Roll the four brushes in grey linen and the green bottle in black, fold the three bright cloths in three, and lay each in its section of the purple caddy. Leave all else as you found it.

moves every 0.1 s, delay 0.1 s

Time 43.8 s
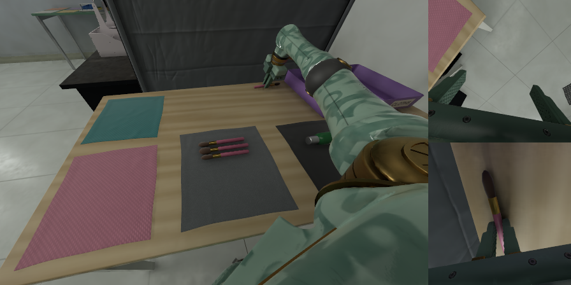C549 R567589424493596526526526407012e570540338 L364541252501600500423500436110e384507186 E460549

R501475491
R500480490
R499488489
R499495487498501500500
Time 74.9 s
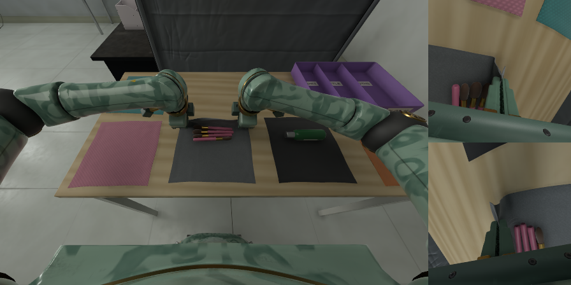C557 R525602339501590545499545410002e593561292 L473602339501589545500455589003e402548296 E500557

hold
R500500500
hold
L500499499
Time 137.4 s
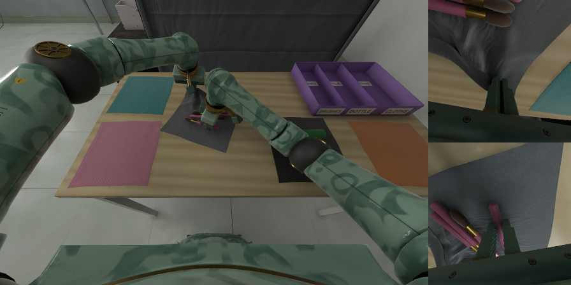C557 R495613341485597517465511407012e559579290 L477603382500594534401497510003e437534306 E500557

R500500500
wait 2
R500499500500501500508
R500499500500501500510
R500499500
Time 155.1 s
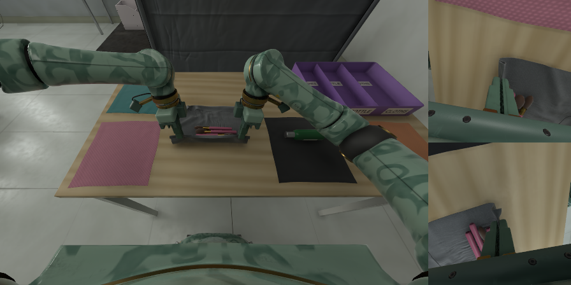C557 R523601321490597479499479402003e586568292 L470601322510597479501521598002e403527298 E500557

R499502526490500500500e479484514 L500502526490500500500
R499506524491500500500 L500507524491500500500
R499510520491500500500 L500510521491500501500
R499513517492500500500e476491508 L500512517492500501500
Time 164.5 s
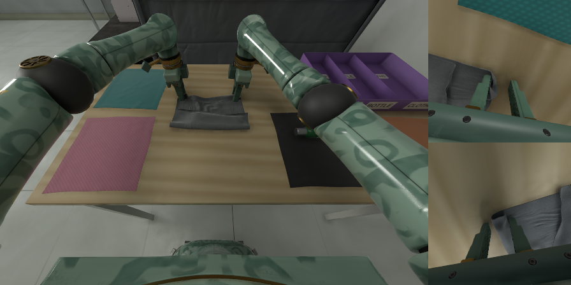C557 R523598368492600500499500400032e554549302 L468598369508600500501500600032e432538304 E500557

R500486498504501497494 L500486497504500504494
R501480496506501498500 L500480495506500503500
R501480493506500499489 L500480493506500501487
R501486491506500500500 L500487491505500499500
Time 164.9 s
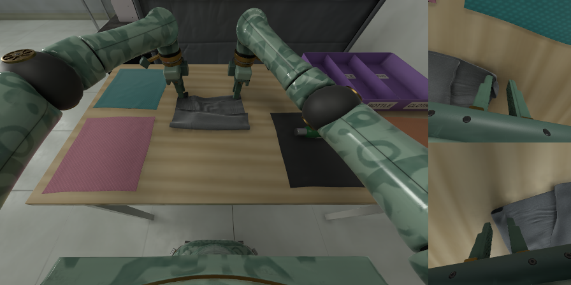C557 R522593367495600505498505400026e558551301 L468593368504600505501495600026e427535303 E500557

R500494489505500500492 L500495489505500499492
R500498489504500500500 L500498489505500500500
R501500489504500500495 L500500489504500500495
R501509490504500500500 L500509490504500500500e487501497
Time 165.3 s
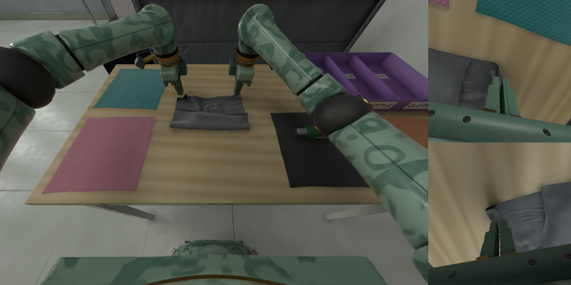C557 R522590363495599513499513401004e566555300 L468589364505599514501486599004e418533301 E500557

R500518493503500500500 L500518492503500500500
R500517496502500500500 L500517496
R501511499 L500511499
R500508499 L500508499
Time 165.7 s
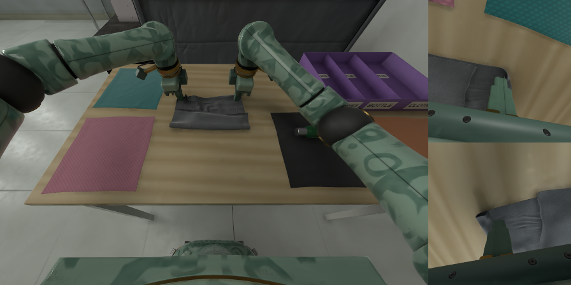C557 R522596360495598518499518402000e570561297 L468595360505598518501482598000e413535300 E500557

R499507499499500500510 L500507499500500500510
R500504500498500500500 L500504500498500500500
R500501500496500500519 L500501500496500500519
R500502501494500500500 L500502500494500500500
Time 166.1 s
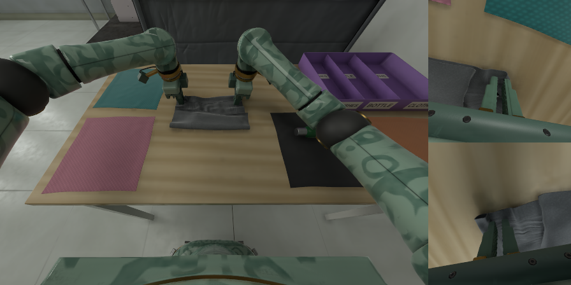C557 R522597360495599517499517401019e569561298 L468597361505599516500484599020e415536301 E500557

R500503501493500500512 L500503501494500500512
R500503501494500500500 L500502501494500500500
R500503500496500500512 L501503500495500500512
R499502500497500500500 L500502501497500500500
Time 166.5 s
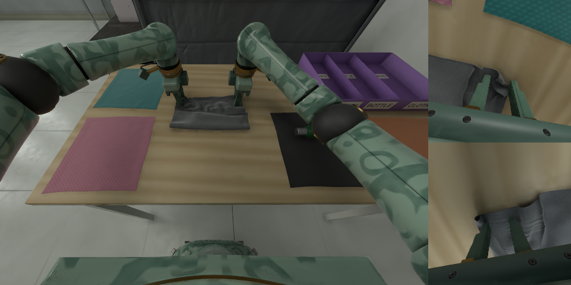C557 R523598361495600508499508400032e566559299 L468597361505600508501492600032e418536302 E500557

R499502501498500500513 L500502501498500500512
R500502501499500500500
R500502501499500500512 L500502501499500500512
hold
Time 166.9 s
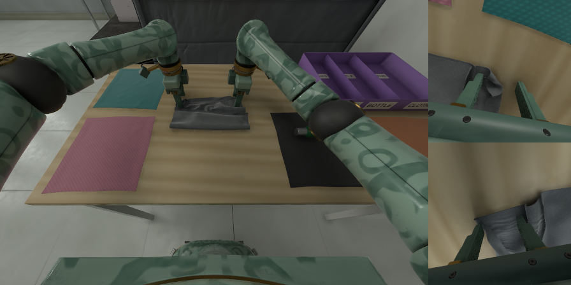C557 R522598361495600504499504400056e564557300 L468597362505600505500495600056e421536302 E500557

R500502501500500501512 L500502501500500500512
R500502502500500501500 L500502502500500500500
R500502502500500500507 L501502502500500500508
R500502502500500500500 L500502502500500500500
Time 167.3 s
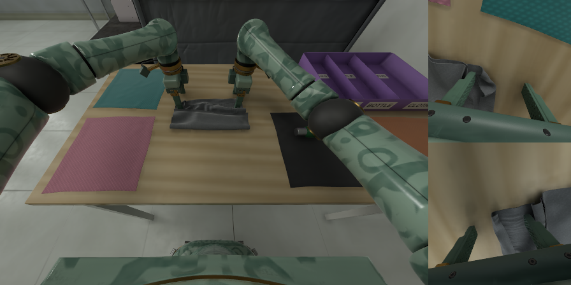C557 R522598362495600503499503400080e563556300 L468597362505600503500497600080e422537303 E500557

hold
hold
hold
R500495500503500500500 L500495500502500500500
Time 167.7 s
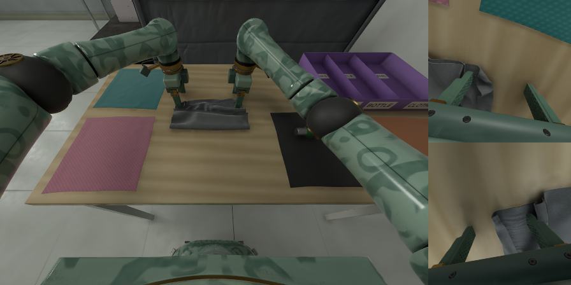C557 R522598362495600502499502400088e562556300 L468597363505600502500498600088e423537303 E500557

R500487500505500500482 L500487500505500500482
R501481499510500500500 L500481498510500500500
R501480497515500500478 L500481496515500500484
R501487495517501500500 L500487496517500500500
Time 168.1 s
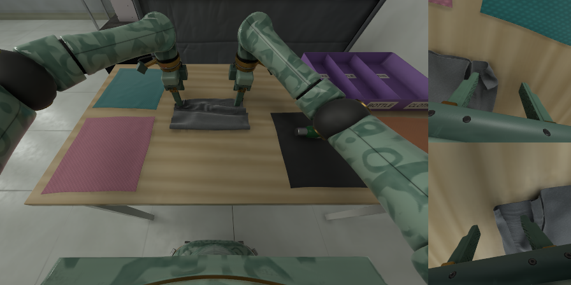C557 R522592362495599513499513401061e566556299 L468592362505599513500487599061e418534302 E500557

R501492495517501500491 L500492496517501500491
R501495495516500500500 L500495495517500500500e478496491
R501495494516500500491 L500495493517500500491
R501495493517500500500 L500495492517500500500
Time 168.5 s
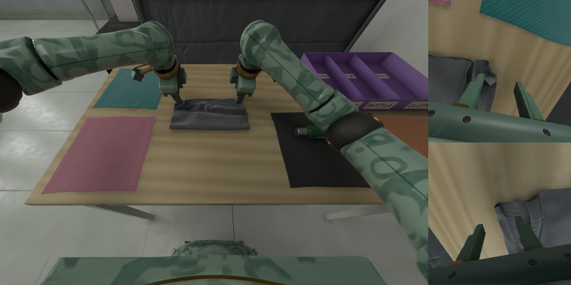C557 R523589359495593538499538407043e576562296 L468589360505592538500462592043e407532298 E500557

R500496493517500499491 L500496493517500500491
R500497493517501499500 L500496492517500500500
R500497492516501500500 L500497492515500500500
R501497494510500500500 L501498494509500500500
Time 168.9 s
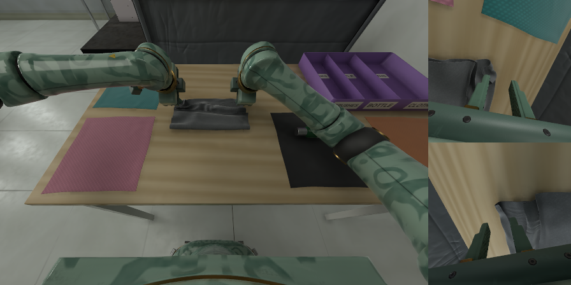C557 R522587356496578562499562422034e583570289 L468587356505578562500438578034e399534294 E500557

hold
L500499500501501500500
hold
L500500499500500500500
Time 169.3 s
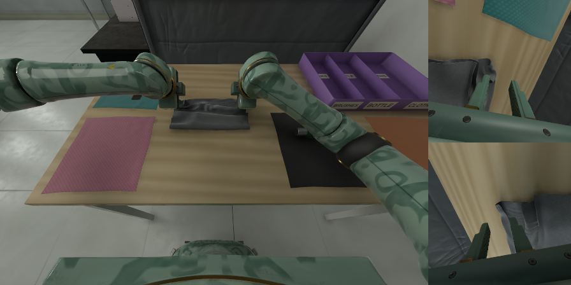C557 R522587355496576564499564424034e584571289 L468587356506576565501435576034e398534293 E500557

L500500499
R501501500 L501501499
R505505503 L506505498
R509509505 L512510497
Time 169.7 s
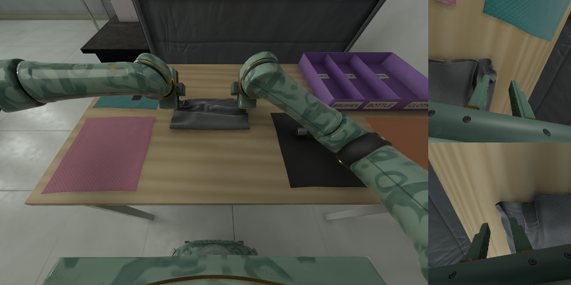C557 R523588356496576564499564423034e585571288 L469588355506576565501435576034e399535294 E500557

R508510506 L509510499
R503508506 L503508500
R500507505 L500507501
R500507506 L500507502
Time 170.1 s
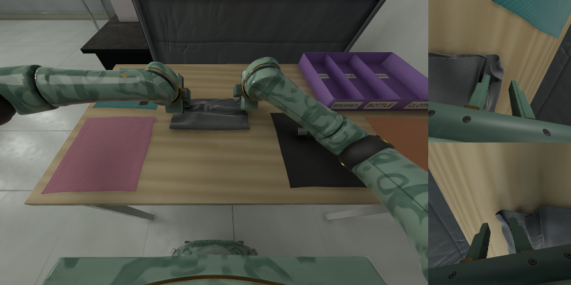C557 R525592359496576564499564423034e586572287 L471592356505576565501435576034e402537295 E500557

R500505510 L500504507
R499501515 L500501513
R500499517 L500500516
R500499517 L500500516
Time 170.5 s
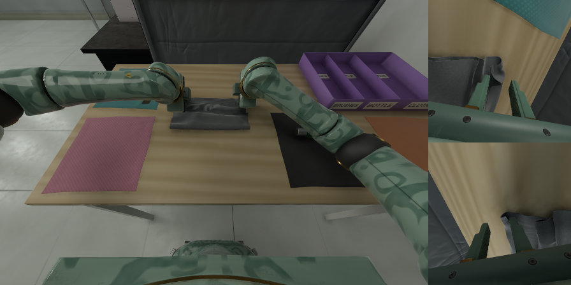C557 R525594365496577564499564423034e583571289 L471593361505576564501435576034e403538296 E500557

R500499516 L500499515
R500499514 L500498513
R500499508 L500498508
L500499502
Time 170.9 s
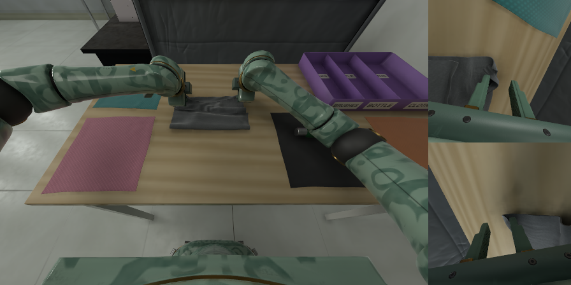C557 R525594371496577564499564423034e581570290 L471593366505576564501436576034e405539297 E500557

hold
hold
R500501501493500501500 L500501501493500500500
R500503502486500501500 L500503502486500500500
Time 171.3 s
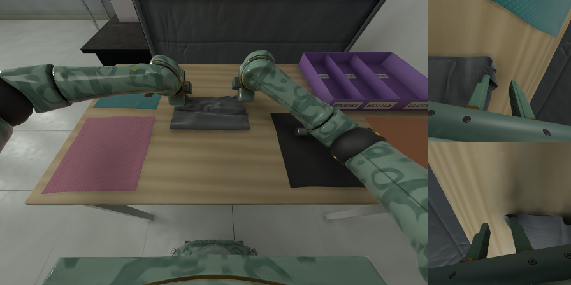C557 R525594371496579561499561421034e580569292 L471594367505579561501438579034e406538297 E500557

R499503502483500500500 L500503502483500500500
R499503501482499500496 L500503501482500500496
R498503500483499500500 L500503500483500500500
R499503498485499500487 L500503499485500500491e516495506
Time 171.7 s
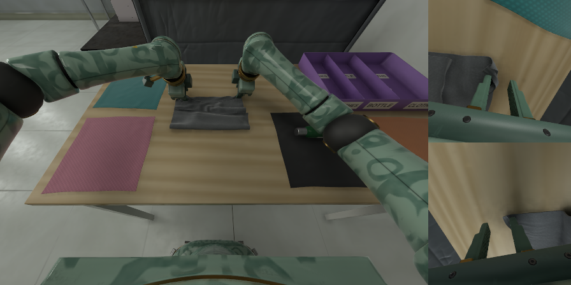C557 R525595372496592539499539408034e572562296 L471595367505592539501461592030e413536300 E500557

R499502496491500500500 L500502497491500500500
R500502495497500500478 L501501496497500500491
R500501494 L500500494
R501501495500500500488 L500501494500500500488
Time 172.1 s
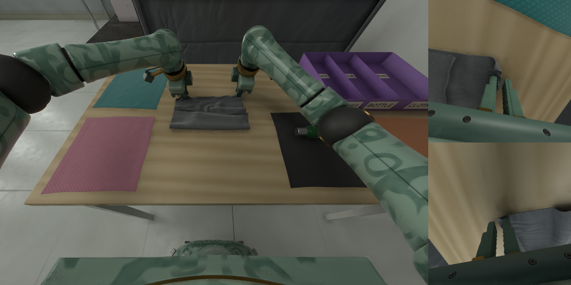C557 R525596371495595531499531405012e570560298 L471596366505595531501468595012e415535301 E500557

R500501495 L500501495
R500501495 L500501495
hold
hold
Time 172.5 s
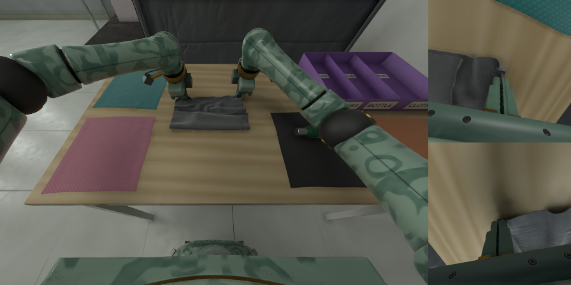C557 R525597369495595531499531405001e572562297 L471596364505595532501468595002e414535300 E500557

hold
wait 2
R501491501 L499493498
R501481502 L499486497
R501471498502500500500 L498479495501500500500
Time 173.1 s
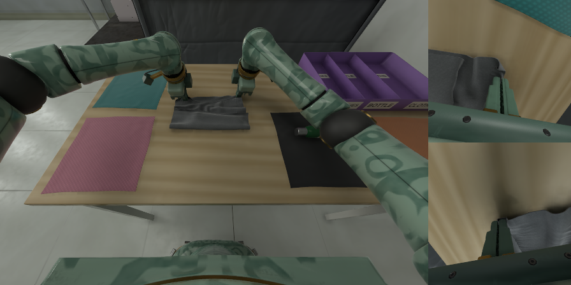C557 R525594369495595531499531405001e572560297 L471595364505595532501468595002e413533300 E500557

R501466494503500500500 L498475492502500500500
R502470491 L498472487503500500500
R501476488501500500500 L498471483503500500500
R500480487501500500500 L498473479502500500500
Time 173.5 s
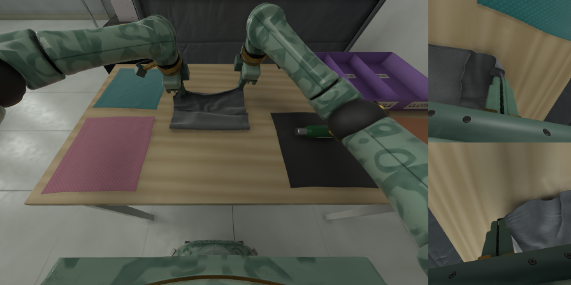C557 R526583367495594534499534406001e574556298 L470585360505594534501465594002e409529299 E500557

R500481487501500500500 L498476476502500500500
R500482485501500500500 L498481475502500500500
R501483483501500499500 L499486476502500500500
R500484482501500499500 L499492485
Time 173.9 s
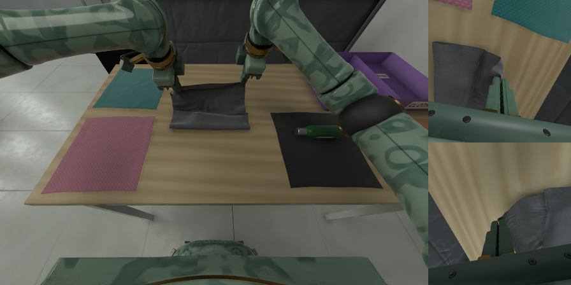C557 R526575361495593536499536407001e578553298 L469575351506592538501462592002e403522295 E500557

R500484481502500500500
R500484474502500500500 L500500499
R500484469502500500500
R500490478
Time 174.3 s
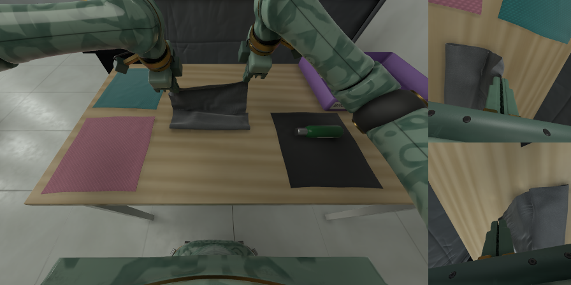C557 R526567350496592539499539408001e586547297 L469574347505592539501461592002e401521294 E500557

hold
R500500499
hold
hold
